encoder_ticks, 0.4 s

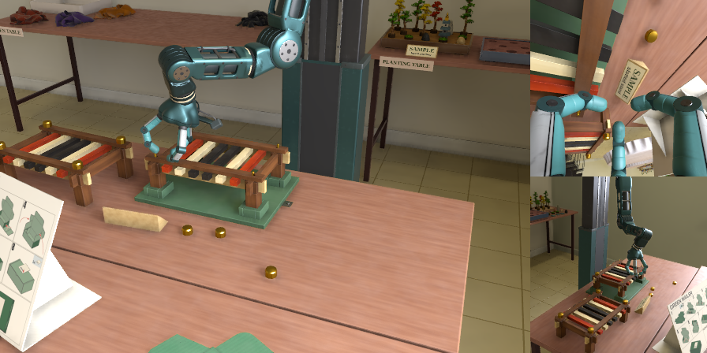R joints 38 8 90 -21 -110 -28, 348 -266 898, 28 -27 -92, 94 -14 32, 38, tips 0 -27 136, 24 14 136, -24 14 137. Torso joints 835. Base. Camera 1345 387 1466, -82 -32 -47, -36 93 0
2483,2135,3068,1809,794,1726,38,0,-27,136,24,14,136,-24,14,137,835,0,0,2048

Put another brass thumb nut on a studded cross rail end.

2400,2177,3004,1655,831,1401,38,0,-27,136,24,14,136,-24,14,136,835,0,0,2048
